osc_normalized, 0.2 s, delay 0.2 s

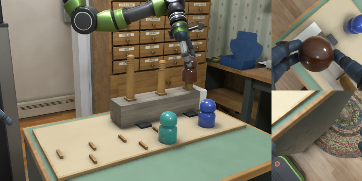R 515 -7 83, 39 43 -81, 80 -60 7, 126, tips 0 -75 146, 12 74 147, -12 74 147. L 492 663 195, 23 26 -94, 72 -70 -2, 44, tips 0 30 145, 12 -30 147, -12 -31 146. Base. Camera 1310 -27 433, -83 47 -32, 49 87 2

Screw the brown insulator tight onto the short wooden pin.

[0.001, 0.003, 0.000, 0.000, 0.000, 0.000, -1.00, 0.000, 0.000, 0.000, 0.000, 0.000, 0.000, 0.000, 0.000, 0.000, 0.002, 0.001, -0.003, 0.009, 0.005, 0.355, 0.25, 0.000, 0.035, 0.002, 0.000, -0.027, 0.001, 0.000, -0.027, 0.001, 0.000, 0.000, 0.000]
